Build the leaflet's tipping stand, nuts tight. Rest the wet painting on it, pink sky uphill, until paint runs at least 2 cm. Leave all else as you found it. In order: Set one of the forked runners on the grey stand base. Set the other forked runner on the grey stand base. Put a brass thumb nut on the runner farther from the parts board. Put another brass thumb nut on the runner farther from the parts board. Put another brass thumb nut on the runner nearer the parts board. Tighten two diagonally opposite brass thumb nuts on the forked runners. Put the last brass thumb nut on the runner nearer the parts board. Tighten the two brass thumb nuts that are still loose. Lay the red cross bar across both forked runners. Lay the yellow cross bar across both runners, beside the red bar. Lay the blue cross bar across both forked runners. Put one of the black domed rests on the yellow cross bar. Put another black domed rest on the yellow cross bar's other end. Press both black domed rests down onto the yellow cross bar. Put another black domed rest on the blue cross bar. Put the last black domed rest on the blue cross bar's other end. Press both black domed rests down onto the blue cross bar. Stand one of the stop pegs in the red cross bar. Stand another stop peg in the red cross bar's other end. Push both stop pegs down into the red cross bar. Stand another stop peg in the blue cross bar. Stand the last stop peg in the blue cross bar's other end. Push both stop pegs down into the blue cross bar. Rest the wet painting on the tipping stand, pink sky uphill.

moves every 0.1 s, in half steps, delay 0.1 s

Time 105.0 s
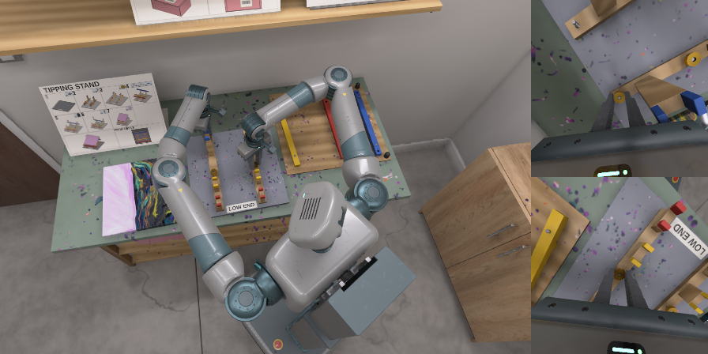C562 R494797420500600500418500443025e567722461 L443798452500600500475500403025e430726368

R501498498500644500500e497488498 L501498496500642500500e505510504
R500498497500644500500 L501498496500642500500
R500498497501642498500 L501498496500642500500
R500498497501642498500e497488498 L501498496500644500500e504510505
R500498497498642499500 L501498496500644500500
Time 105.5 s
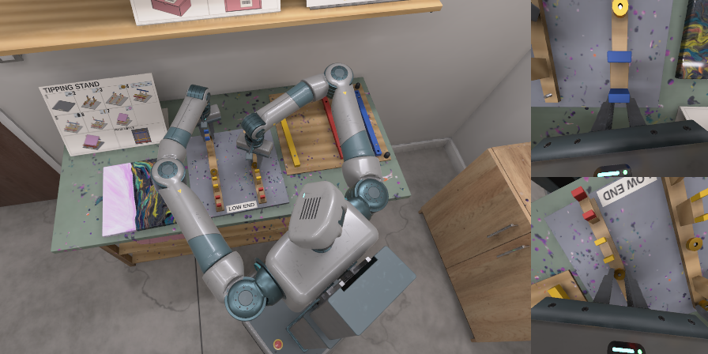C562 R494798420500600500410500543025e567719461 L443798453500600500403500474025e430728368

R500498497500642500500 L501498496500642500500
R500498497500642500500e497488498 L501498496500642500500e507506508
R500498497500642500500 L501498496500642500500
R500498497500642500500e500482497 L501498496500642500500
R500498497500642500500 L500498497500642500500
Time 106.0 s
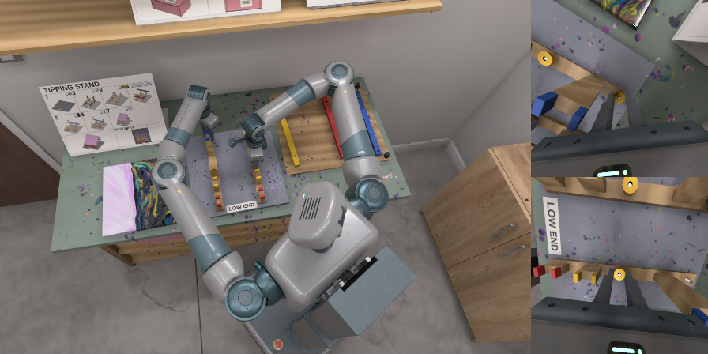C562 R494798420500600500493500600025e567716460 L443798453500600500430500571025e430729368

R500498497500642500500 L500498497500644500500e508504506
R500498497498644499500 L500498497500644500500
R500498497498644499500e495488496 L500498497500642500500
R500498497500642500500 L500498497500642500500
R500498497500642500500 L500498497500642500500
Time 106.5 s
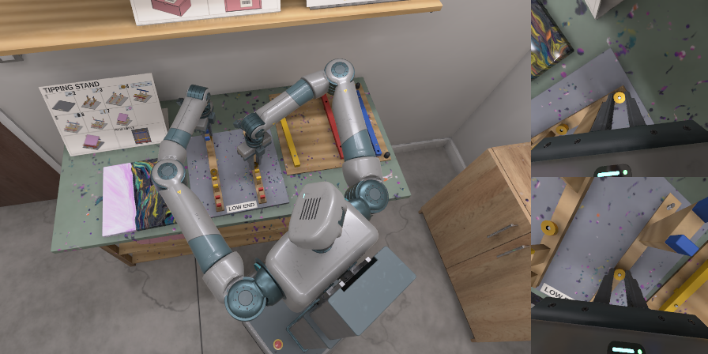C562 R494798420500600500583500555025e567713460 L443798452500600500528500596025e430730368

R500498497500642500500e496484495 L500498497500642500500e506506505
R500498497500642500500 L500498497500642500500
R500498497500642500500 L500498497500644500500
R500498497500622500500 L500498497500622500500
R500498497500578500500 L500498497500578500500
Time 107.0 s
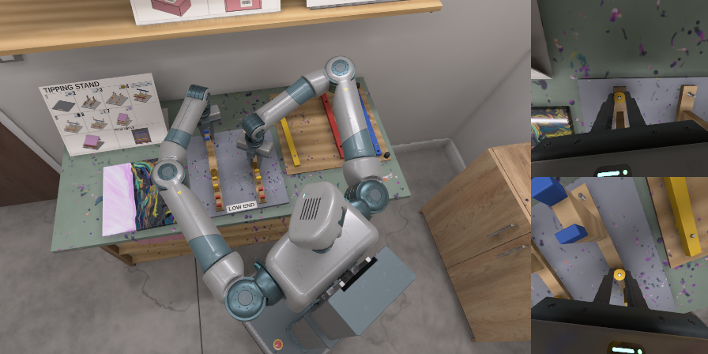C562 R494798420500600500590500455025e566709459 L443798452500600500597500523025e430731368

hold
hold
hold
hold
R500498497500500500510 L500498497500500500510
hold
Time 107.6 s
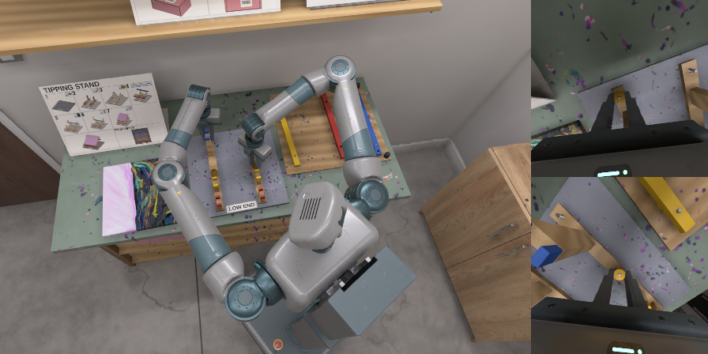C562 R494798420500600500576500435025e566709458 L443798452500600500600500500025e430731368

hold
hold
R501498498500496500500e497494498 L501496496500496500500
R501498498500460500500 L501496496500460500500e504498501
R500498497500418500500 L501498496502418501500
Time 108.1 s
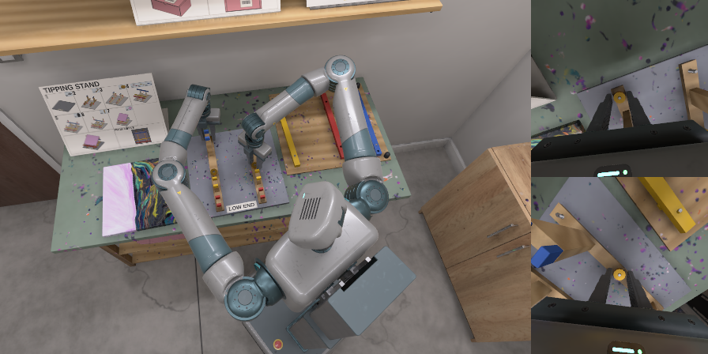C562 R494798420499600500578500437035e566708458 L443798452500600499600500502035e430731368

R500498497501386498500 L500498497502386501500e505498504
R500498497500374500500 L500498497500374500500
R500498497500370500500 L500498497500370500500e508496503
R501500498500368500500 L501498496500368500500
R500498497502368501500e499518504 L501498496502368501500
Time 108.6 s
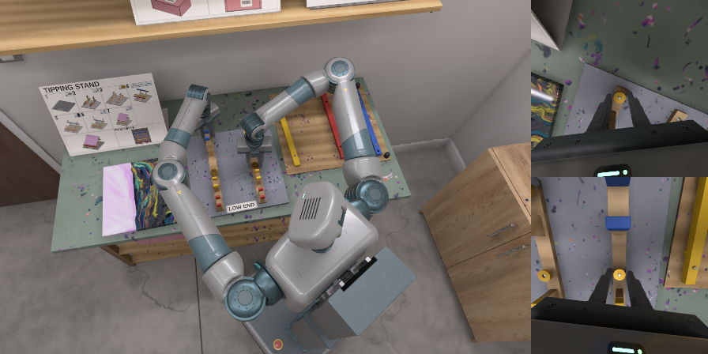C562 R494798420500600500599500516035e566711459 L443798452500600499565501576035e430730368

R500498497502368501500 L500498497502368501500
R500498497500368500500 L500498497500368500500
R500498497500368500500e500516503 L500498497500368500500e505500506
R501498498500368500500 L501498498500368500500
R501498498500368500500 L500498497500368500500
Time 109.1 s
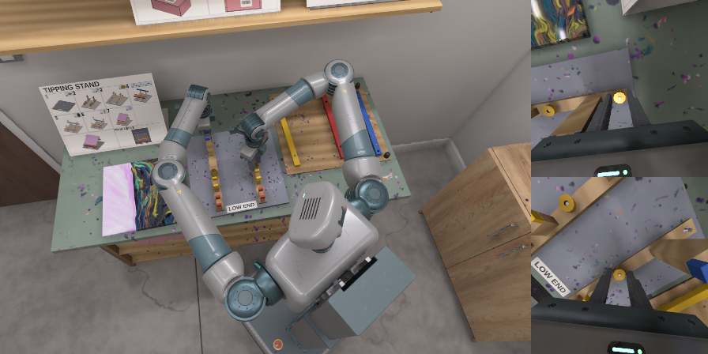C562 R494798420500600500542500591035e566714460 L443798452500600500474500596035e430730368

R500498497500368500500e500516503 L501498496500366500500e503496502
R500500497500368500500 L501498496500366500500
R500498497500368500500 L500498497500368500500
R501498496500372500500e502514504 L500498497500372500500
R500498497500406500500 L500498497500408500500
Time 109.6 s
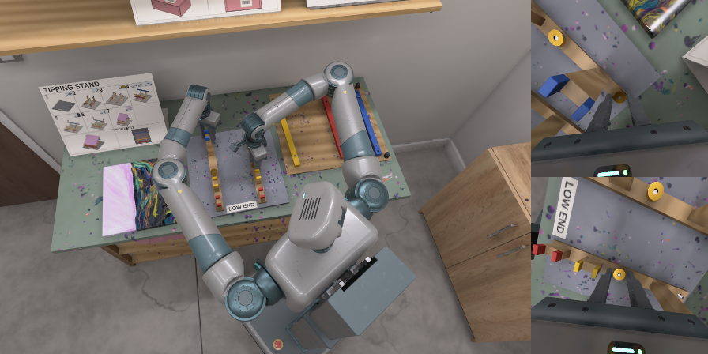C562 R494798420500600500448500585035e567717461 L443798453500600500405500531035e430729368

R500498497500448500500 L501498496500450500500
L501496496
hold
hold
hold
R500498497500500500465 L500498497502500501465
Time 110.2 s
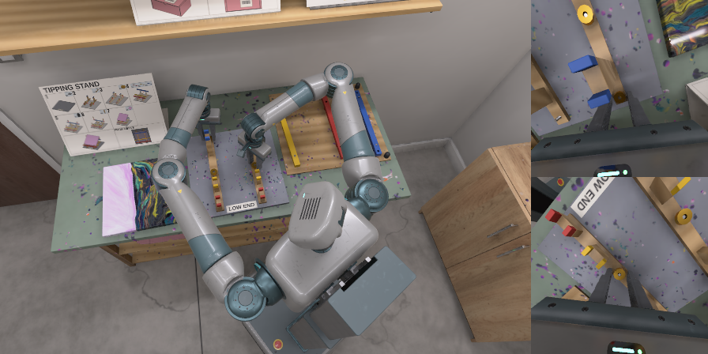C562 R494798420500600500424500565035e567718461 L443798452500600499400500501035e430729368

hold
hold
L500498497500500500500
R500498497500520500500 L500498497500518500500
R500498497500562500500 L500498497500558500500e506500502
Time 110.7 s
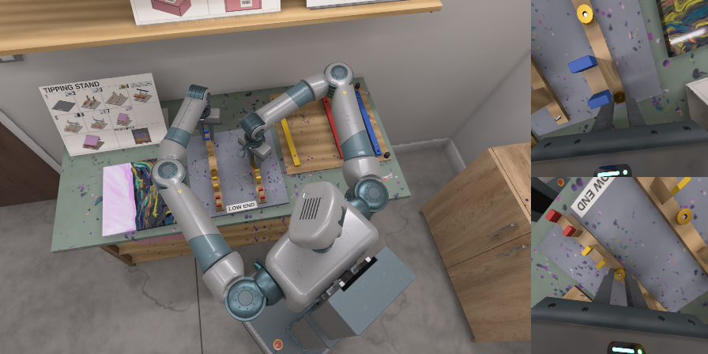C562 R494798420500600500424500565025e567718461 L443798452500600500400500501025e430729368

R500498497500602500500 L500498497500594500500
R500498497500624500500e501486498 L500498497500616500500
R500498497500630500500 L500498497500624500500
R500498497500632500500 L500498497500626500500
R500498497500632500500 L500498497500626500500e505508504
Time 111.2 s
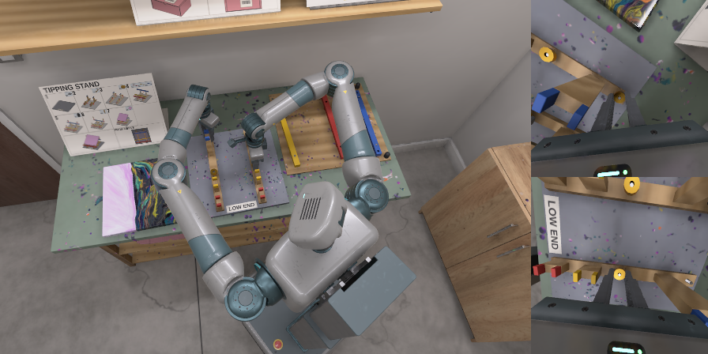C562 R494798420500600500490500600025e567716460 L443798452500600500426500567025e430729368

R500498497500634500500 L500498497500626500500
R500498497500634500500e494488495 L500498497500626500500
R500498497500634500500 L500498497500626500500
R500498497500634500500 L500498497500626500500e506502505
R500498497500634500500e492486494 L500498497500626500500
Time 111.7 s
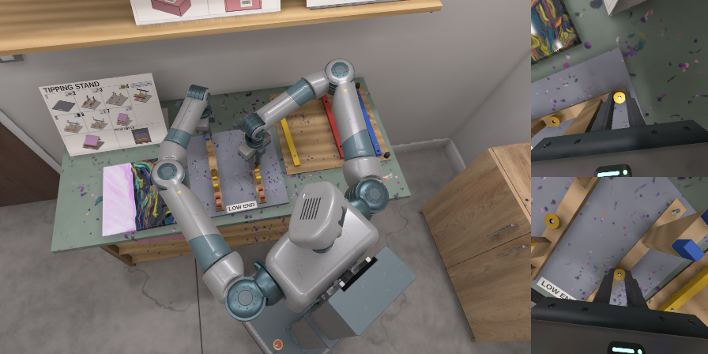C562 R494798420500600500578500563025e567714460 L443798452500600500510500600025e430730368

R500498497500634500500 L500498497500626500500
R500498497500632500500 L500498497500626500500
R500498497498614499500e494486495 L500498497500608500500
R500498497498574499500 L500498497500572500500
hold
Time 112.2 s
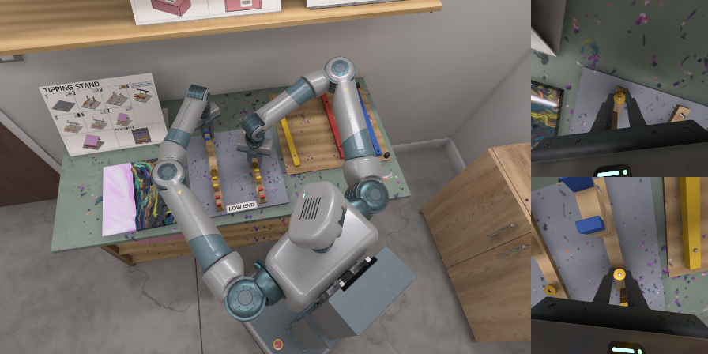C562 R494798420500600500597500477027e566710459 L443798453500600500582500558027e430730368

hold
L501498496
hold
R500498497501502498510 L501498496500502500510
hold
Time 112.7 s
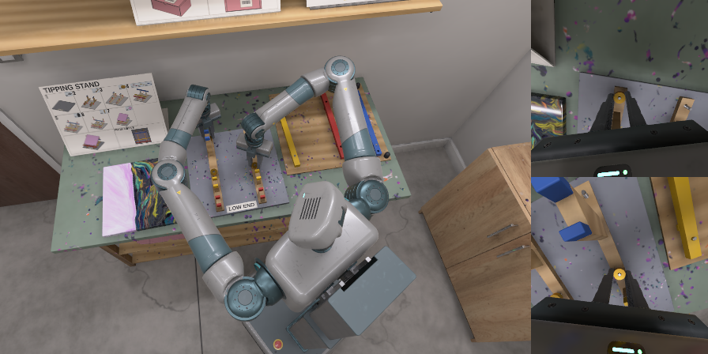C562 R494798420500600499595500468027e566709459 L443798453500600500587500550031e430731368

hold
R501498498500502500500
L500496497
R501488498 L500486497
R501474498 L500472497
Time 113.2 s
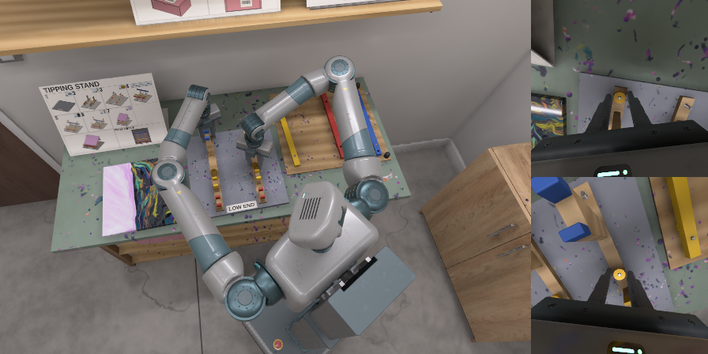C562 R494798420500600500595500467037e566709459 L443798452500600500587500549037e430731368

R515458507502498501500 L501444496500498500500
R535448520502496501500 L502418494500496500500
R565446537500492500500 L503390492500488500500e516440502
R587446551500488500500 L504374488500480500500e517430501
R604452562500484500500 L505372481500462500500e514426495
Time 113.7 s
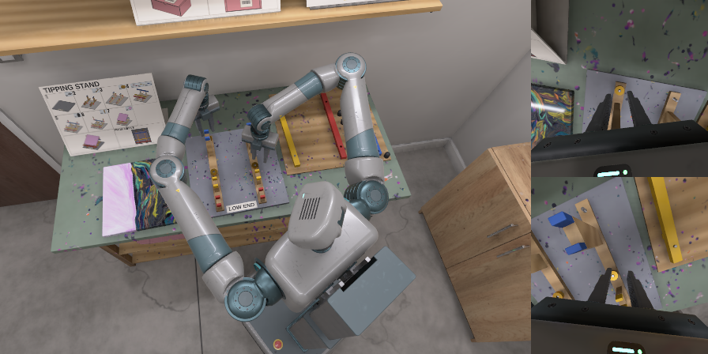C562 R501789424500600500595500470037e574706459 L443783452500600500585500553037e431724368

R612460568500484500496 L505376474500446500500
R613468569501484498500 L506398466500428500500
R615472571501484498500 L508424460500416500500
R615478571501484498500e631528477 L507454458500406500500e480470474
R616482572501484498500e629532470 L507472455500402500500e475476473
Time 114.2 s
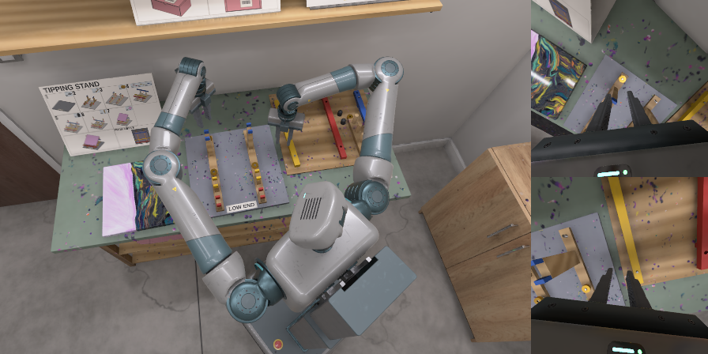C562 R525781439499600500598501482033e605708458 L445761446500600500552500586037e430710364

R616486572501484498500e622536466 L508486453498400499500e474482472
R616488572501484498500e615542462 L510492455498400499500e474486472
R618490573501484498500e607544459 L510496455498398499500e475488473
R618492573501484498500 L510498455500398500500e475488473
R619494571501484498500 L510500455500398500500e475488470
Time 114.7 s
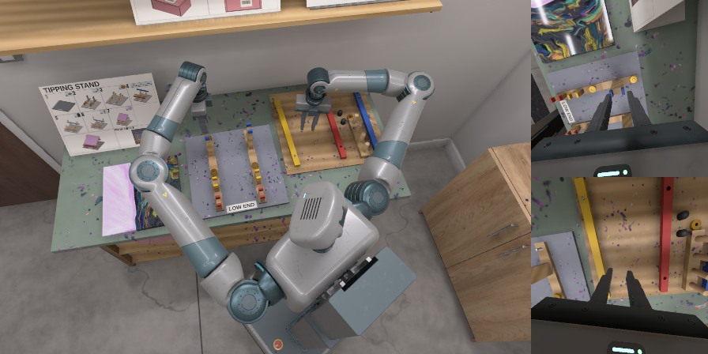C562 R550779455499600500600501494033e633717450 L446758438500600500480500598037e424705357

R618496573501484498500 L508502453500400500500e476488472
R618498573501484498500 L510506455501400498500e478488473
R616500572501482498500 L509510456500400497500e479488471
R615504573502482497500 L509514456498398499500
R615508573502484497500 L510518455498398499500
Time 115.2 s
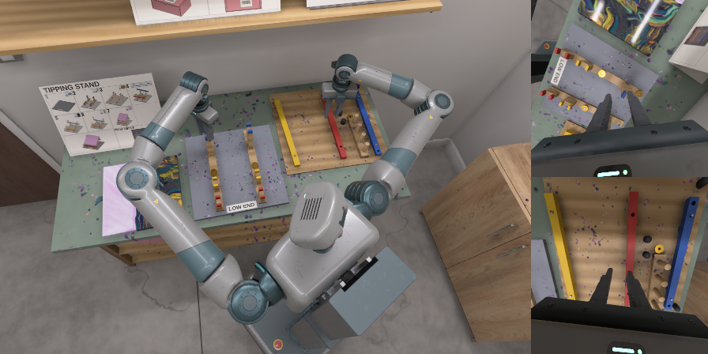C562 R575779471499600499600501507033e651727439 L448760429500600500419500558037e418701350

R614522572502484497500 L510528455500398500500
R609536569501486498500 L510534455500400500500e481494475
R590556554501488498500 L510546455500400500500e481496475
R565572540501492498500 L507556455498400499500e483498477
R539570525 L507572455500398497500
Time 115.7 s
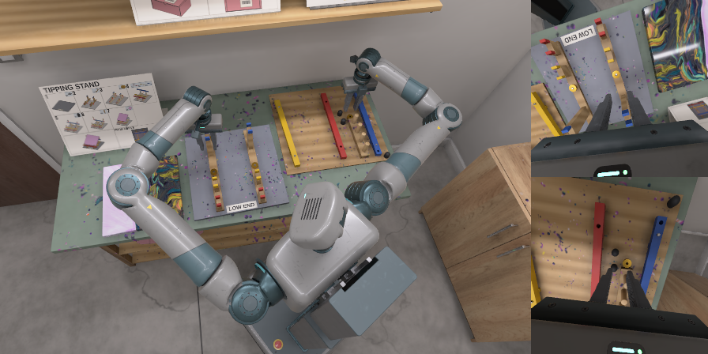C562 R598786485499600499599501517033e660735431 L451767419499600500401499487037e413699343

R517554511 L507584455501400498500
R506530502503498500500 L508594460500410500500
R501512498 L508596466500426500500
L505582476500450500500e491530505
L504560485e495522506
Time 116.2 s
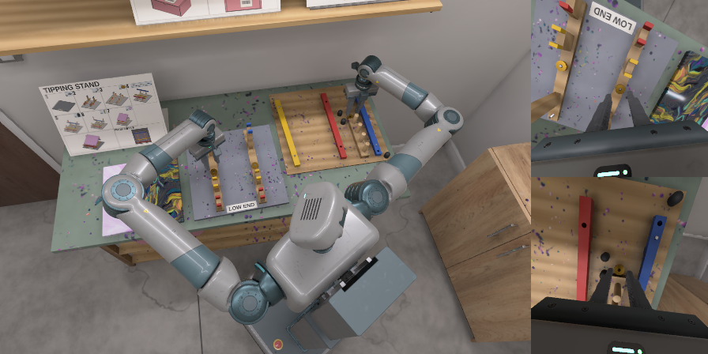C562 R601796488500600500598500519033e662737429 L452786412499600500429500429037e409703340

L500532493501490498500
L501512496
L500502497
L500500497500500500500
hold
hold
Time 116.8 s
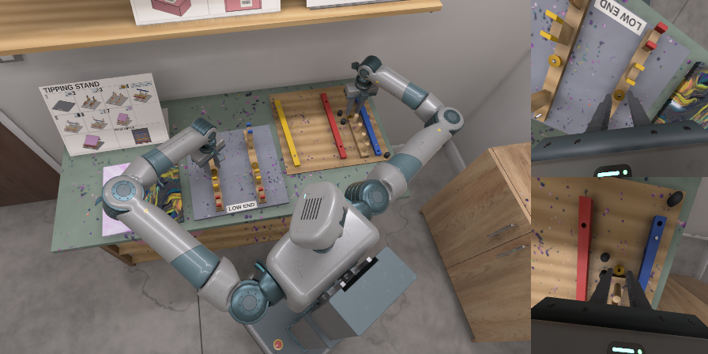C562 R601796488500600500598500519033e663737429 L452792411500600500435500424037e408705340

hold
R500502497500510500500
R497510498500518500500
R497520498500522500500
R497528498501518498500
R500530497501512498500
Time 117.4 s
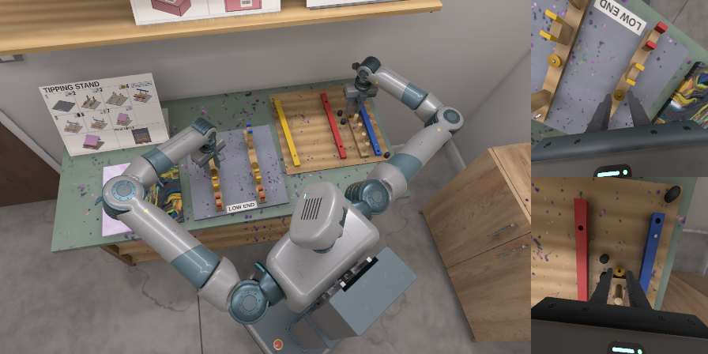C562 R601797488500600500599500511033e662737429 L452792411500600500435500424037e408705340

R500528497
R501520496
hold
R500500497
hold
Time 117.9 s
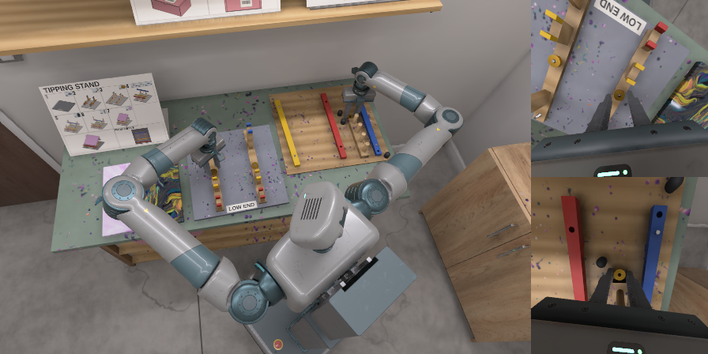C562 R601803488500600500600500506033e663738429 L452792411500600500435500424037e408705340

R500496497500500500467
hold
hold
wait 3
R498484499
R498470499
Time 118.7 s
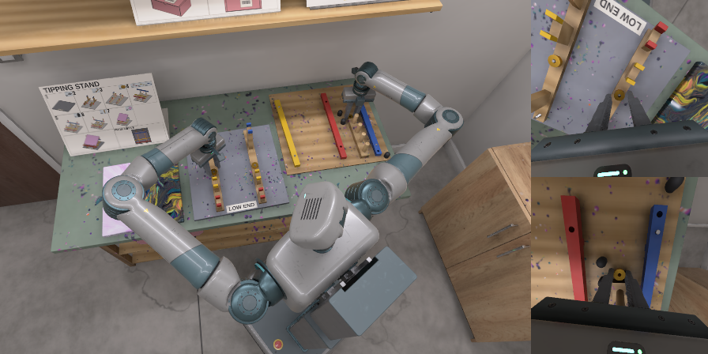C562 R601803488500600500600500506027e663738429 L452792411500600500435500424037e408705340

R498452499
R500444497
R494444495500496500500
R485452493500490500500
R459464488500472500500
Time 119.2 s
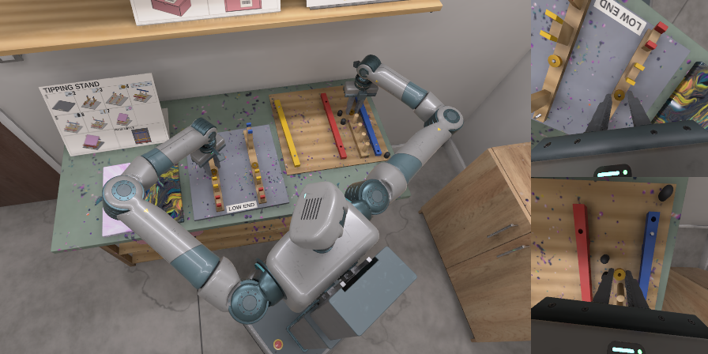C562 R600794488500600500600500507027e662737429 L452792411500600500435500424037e408705340

R428474482500452500500
R399480478500432500500
R380484473500420500500e436460554
R369488470499414502500e429454556
R368490469499412502500
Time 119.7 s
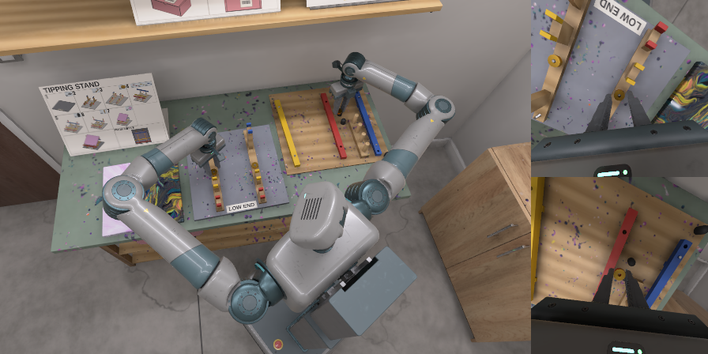C562 R582789484501600500588499548027e654732437 L452792411500600500435500424037e408705340

R368492469499412502500
R368494469499412502500
R366496470500412503500
R365496469500412503500e397464549
R365496469502410501500e389464546
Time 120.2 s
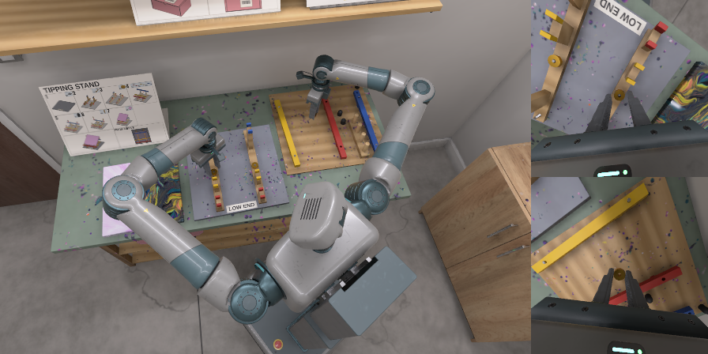C562 R553788479500600500540500592027e636723449 L452792411500600500435500424037e408705340

R365496469500410500500
R368496469500410500500
R366496470499412502500
R366498470500412503500
R366498470500412503500e373488521
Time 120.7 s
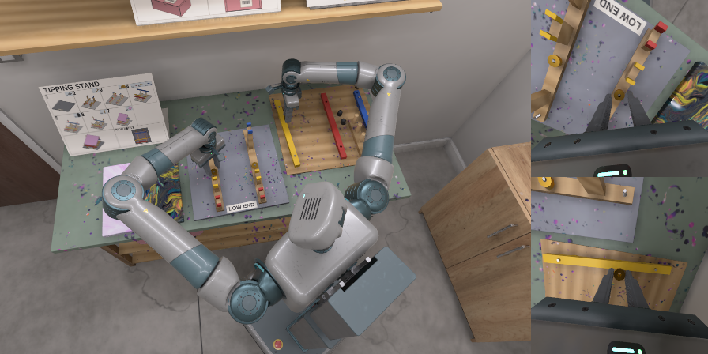C562 R525788473501600500475501597027e611717458 L452792411500600500435500424037e408705340

R366500468500410503500
R368498469500412503500
R375502469502416501500
R387502473502424501500
R415504480500442500500
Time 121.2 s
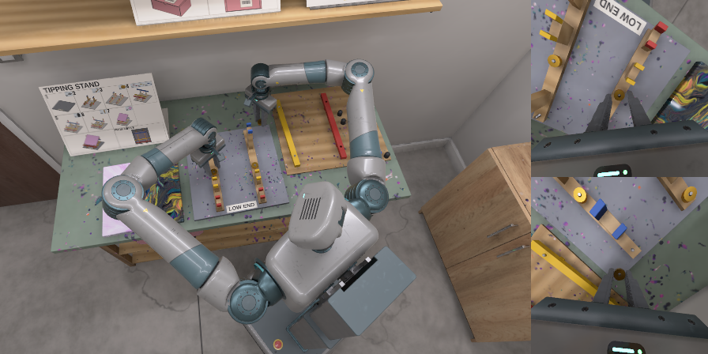C562 R496788467500600500421500562027e584715462 L452792411500600500435500424037e408705340

R441502485500460500500
R469500491502478501500
hold
hold
R501498498499500502500
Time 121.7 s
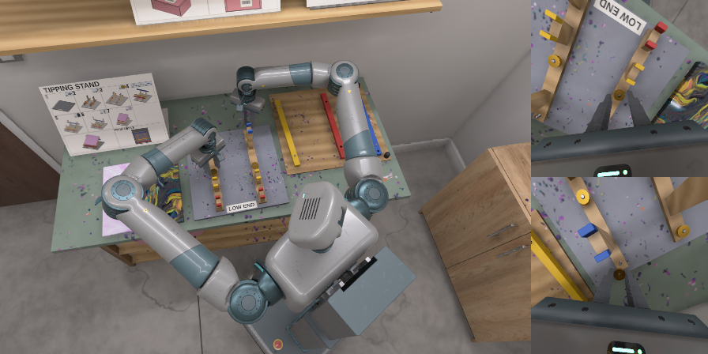C562 R486789465500600500409500541027e571716461 L452792411500600500435500424037e408705340

hold
hold
hold
R496504489 L501504498
R492510481 L501510498
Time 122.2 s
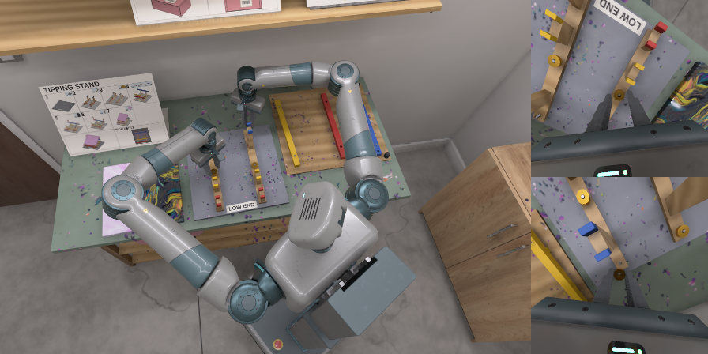C562 R486789465500600500409500541027e572717461 L452792411500600500435500424037e408705340

R490516477 L500516500
R491518478e481502498 L498518499
R495518484e486504499 L500516497
R497516490 L500514497
R501510496
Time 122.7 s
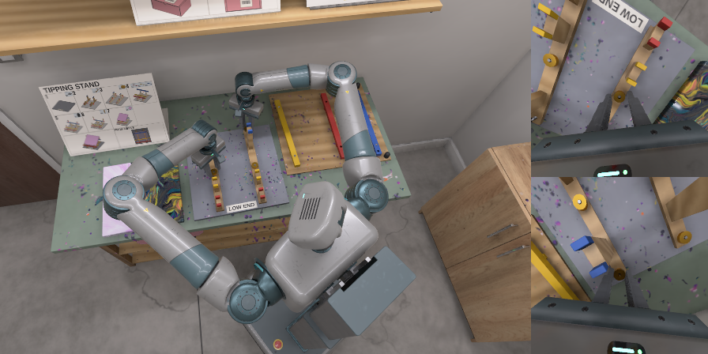C562 R485793462500600500409500541027e570717461 L452796411500600500435500424037e408707341

hold
R500500500
R498500499
R498500496
R499500494
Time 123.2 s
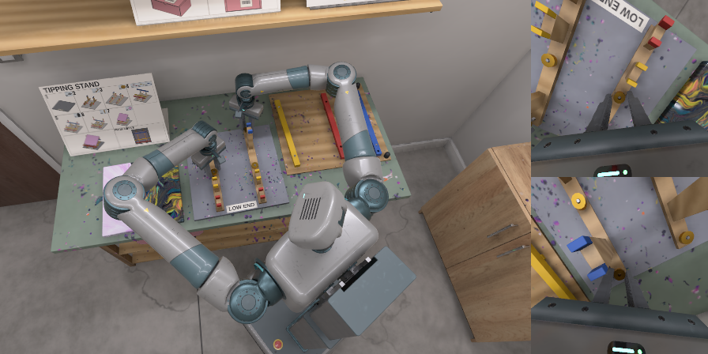C562 R485795462500600499409500541027e570718461 L452797411500600500435500424037e408708341

R501500496
R502500497
R501504498
R501508498
R501510498
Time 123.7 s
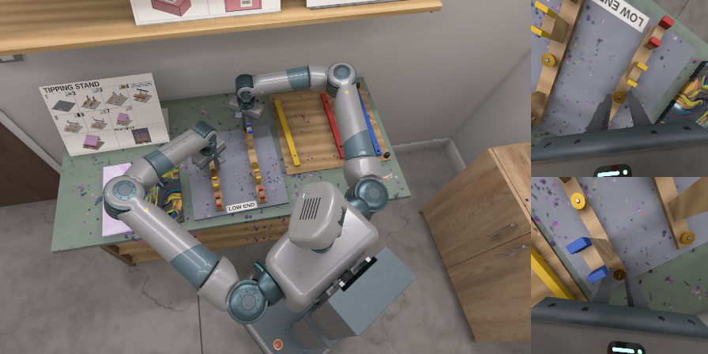C562 R485795461500600500409500541027e570718461 L452797411500600500435500424037e408708341

R500510497
R500506497
hold
hold
L500500497500500500463
hold
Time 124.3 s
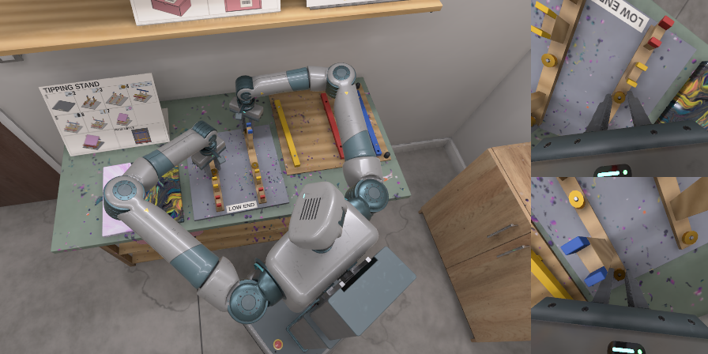C562 R485797462500600500409500541027e570719461 L452797411500600500435500424037e408708341

hold
hold
R500502497501522498500 L500498497500524500500
R500502497501562498500 L500498497500570500500
R500502497500598500500 L500498497500610500500e496522505
